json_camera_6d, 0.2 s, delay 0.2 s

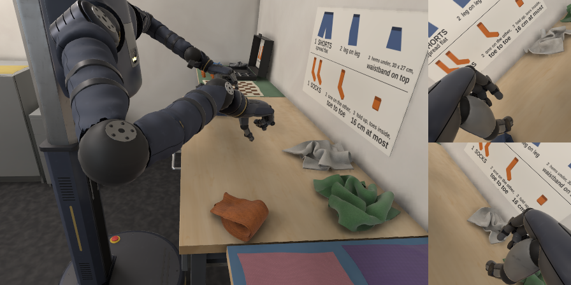R 126 -31 815, 25 74 63, 74 -57 37, 23, tips 15 20 124, 15 73 125, 6 43 75, -10 40 66, -21 39 59. L 70 -216 1204, 37 88 31, -89 23 40, 19, tips 15 -23 124, 15 -70 125, 7 -43 75, -10 -40 66, -21 -39 60. Base. Camera 624, 4 -89 -45
{"right": {"position": [0.126, -0.031, 0.815], "rotation": [-0.624, -0.369, 0.689, 0.739, -0.565, 0.367], "gripper": 0.023, "thumb": [0.015, 0.020, 0.124], "index": [0.015, 0.073, 0.125], "middle": [0.006, 0.043, 0.075], "ring": [-0.010, 0.040, 0.066], "little": [-0.021, 0.039, 0.059]}, "left": {"position": [0.070, -0.216, 1.204], "rotation": [-0.276, 0.419, -0.865, -0.888, 0.234, 0.397], "gripper": 0.019, "thumb": [0.015, -0.023, 0.124], "index": [0.015, -0.070, 0.125], "middle": [0.007, -0.043, 0.075], "ring": [-0.010, -0.040, 0.066], "little": [-0.021, -0.039, 0.060]}, "base": [0.000, 0.000, 0.000]}

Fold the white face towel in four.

{"right": {"position": [0.125, -0.030, 0.814], "rotation": [-0.624, -0.369, 0.689, 0.739, -0.565, 0.366], "gripper": 0.023, "thumb": [0.015, 0.020, 0.124], "index": [0.015, 0.074, 0.125], "middle": [0.006, 0.043, 0.075], "ring": [-0.010, 0.040, 0.066], "little": [-0.021, 0.039, 0.059]}, "left": {"position": [0.071, -0.216, 1.203], "rotation": [-0.284, 0.417, -0.863, -0.885, 0.231, 0.403], "gripper": 0.019, "thumb": [0.015, -0.023, 0.124], "index": [0.015, -0.070, 0.125], "middle": [0.007, -0.044, 0.075], "ring": [-0.010, -0.040, 0.066], "little": [-0.021, -0.039, 0.060]}, "base": [0.000, 0.000, 0.060]}
